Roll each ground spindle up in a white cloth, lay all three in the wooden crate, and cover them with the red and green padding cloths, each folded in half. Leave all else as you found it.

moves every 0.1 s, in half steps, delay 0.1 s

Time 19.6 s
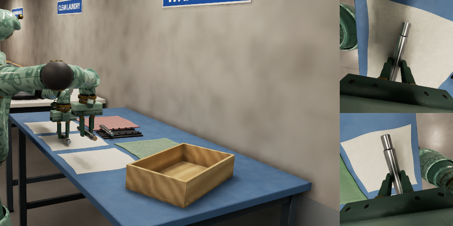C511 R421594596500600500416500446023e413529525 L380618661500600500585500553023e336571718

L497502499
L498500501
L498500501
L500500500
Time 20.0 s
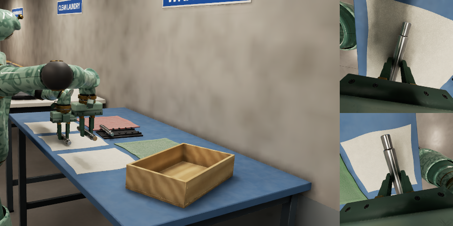C511 R421594596500600500416500446023e413529525 L380619661500600500584500554023e336572718

L497502499
L497502499
L497502499
L500500500
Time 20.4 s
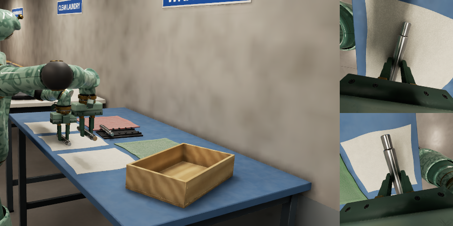C511 R421594596500600500416500446023e413529525 L380620661500600500584500554023e336573718

hold
L497496499
hold
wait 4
L500498500500500500515
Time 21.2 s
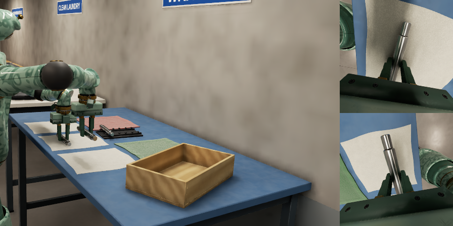C511 R421594596500600500416500446023e413529525 L380620661500600500584500554023e336573718

hold
hold
L497500499
hold
hold
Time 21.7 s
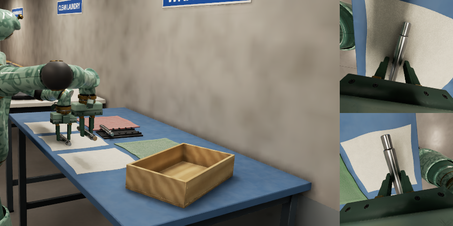C511 R421594596500600500416500446023e413529525 L380620661500600500584500554038e336573718

hold
L498488501
L498476501
L497466499502502499500
L491464496
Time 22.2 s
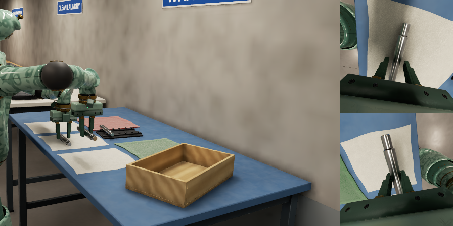C511 R421594596500600500416500446023e413529525 L380616661500600500585500553038e337570718

L481472489
L471482483
L464492478
L461498477
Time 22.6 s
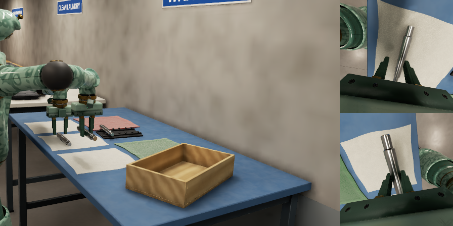C511 R421594596500600500416500446023e413529525 L375612658500600500585500553038e338566719

L464506478e500508496
L470514481
L481524489
L491530496
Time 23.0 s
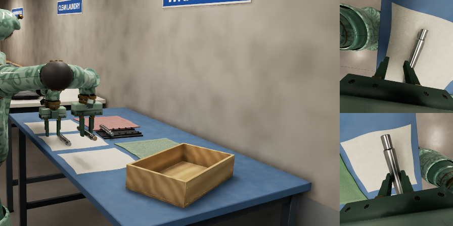C511 R421594596500600500416500446023e413529525 L369615654500600500585500553038e338568718

L497526499
L500520500
L498510501
hold
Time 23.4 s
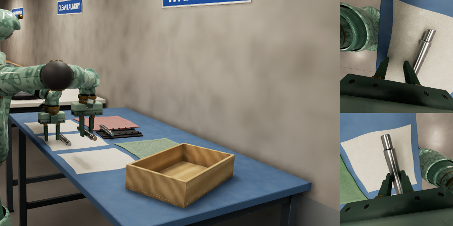C511 R421594596500600500416500446023e413529525 L369620654500600500585500553038e336572718

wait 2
L500500500
L502502499
L502504499
L500504500500498500500
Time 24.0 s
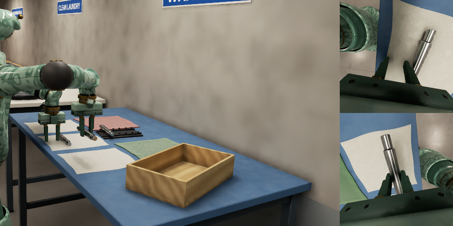C511 R421594596500600500416500446023e413529525 L369620654500600500585500553038e336572718

L500504500
L500504500
L500504500
L497504499
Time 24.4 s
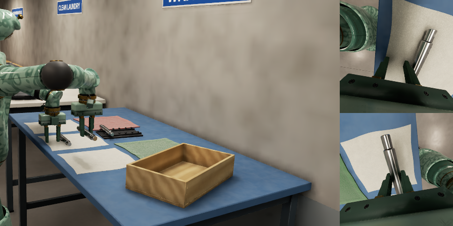C511 R421594596500600500416500446023e413529525 L370621654500600500584500554038e336573718

L497504499
L498504501
L498498501
hold
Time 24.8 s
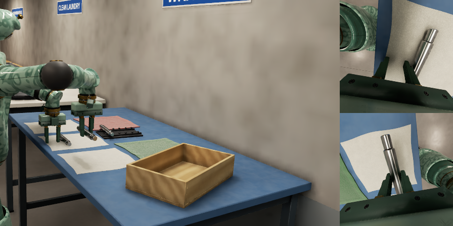C511 R421594596500600500416500446023e413529525 L369622654500600500584500554038e336573718

L499500498
L499500498
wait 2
L498500501499500498497
L501500502
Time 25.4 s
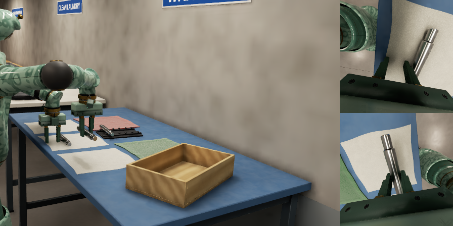C511 R421594596500600500416500446023e413529525 L370622654500600500584500554038e336573718

L504498503500500500497
L504500503
L504500503500500500497
hold
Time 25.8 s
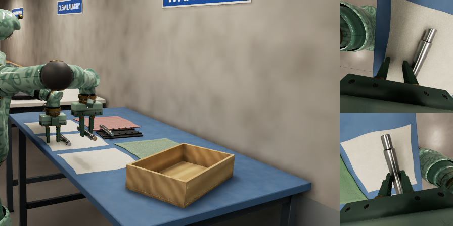C511 R421594596500600500416500446023e413529525 L370622654500600500584500554030e336573718

L504500503500500500497
L504500503
L504500503502500499497
L504502503
